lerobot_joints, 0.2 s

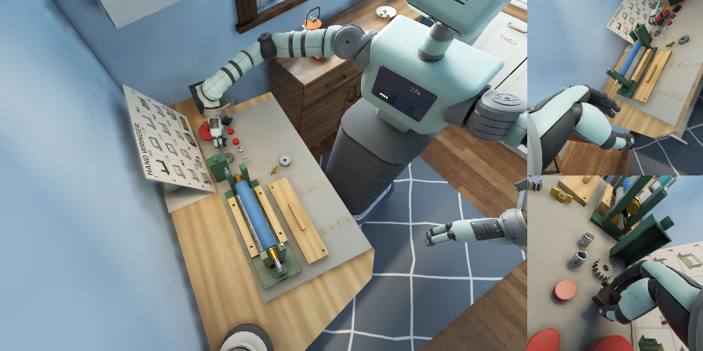R joints 47 72 -38 71 126 -69 -32, 567 -420 50, 1 -1 -100, 68 73 0, 28, tips 12 20 104, 18 59 105, 4 60 105. L joints 109 105 -79 113 139 -74 12, 451 311 316, 0 0 -100, -76 65 0, 41, tips 13 -12 105, 18 -66 106, 3 -65 105. Torso joints 214. Base. Camera 798 158 875, -27 -37 -89, -73 68 -6
{"right_j1.pos": 47.5, "right_j2.pos": 71.8, "right_j3.pos": -37.8, "right_j4.pos": 70.6, "right_j5.pos": 125.9, "right_j6.pos": -68.9, "right_j7.pos": -32.1, "right_grip.pos": 34, "right_thumb_x.pos": 12.3, "right_thumb_y.pos": 19.5, "right_thumb_z.pos": 104.2, "right_index_x.pos": 17.7, "right_index_y.pos": 59.3, "right_index_z.pos": 105.0, "right_middle_x.pos": 4.0, "right_middle_y.pos": 60.1, "right_middle_z.pos": 105.0, "left_j1.pos": 108.6, "left_j2.pos": 105.3, "left_j3.pos": -79.4, "left_j4.pos": 113.2, "left_j5.pos": 139.1, "left_j6.pos": -73.9, "left_j7.pos": 12.2, "left_grip.pos": 50, "left_thumb_x.pos": 12.7, "left_thumb_y.pos": -12.4, "left_thumb_z.pos": 104.8, "left_index_x.pos": 17.7, "left_index_y.pos": -65.8, "left_index_z.pos": 105.7, "left_middle_x.pos": 3.2, "left_middle_y.pos": -65.4, "left_middle_z.pos": 105.4, "t1.pos": 213.8, "forward.pos": 0.0, "left.pos": 0.0, "turn_left.pos": 0.0}

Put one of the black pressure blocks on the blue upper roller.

{"right_j1.pos": 48.7, "right_j2.pos": 73.4, "right_j3.pos": -37.5, "right_j4.pos": 71.9, "right_j5.pos": 127.0, "right_j6.pos": -70.8, "right_j7.pos": -29.9, "right_grip.pos": 16, "right_thumb_x.pos": 15.4, "right_thumb_y.pos": 47.3, "right_thumb_z.pos": 94.0, "right_index_x.pos": 16.6, "right_index_y.pos": 39.8, "right_index_z.pos": 98.9, "right_middle_x.pos": 4.2, "right_middle_y.pos": 50.3, "right_middle_z.pos": 102.0, "left_j1.pos": 108.6, "left_j2.pos": 105.2, "left_j3.pos": -79.4, "left_j4.pos": 113.2, "left_j5.pos": 139.1, "left_j6.pos": -73.9, "left_j7.pos": 12.2, "left_grip.pos": 51, "left_thumb_x.pos": 13.1, "left_thumb_y.pos": -12.2, "left_thumb_z.pos": 104.8, "left_index_x.pos": 17.7, "left_index_y.pos": -66.5, "left_index_z.pos": 105.7, "left_middle_x.pos": 3.2, "left_middle_y.pos": -65.3, "left_middle_z.pos": 105.4, "t1.pos": 213.8, "forward.pos": -0.1, "left.pos": -0.1, "turn_left.pos": 0.0}
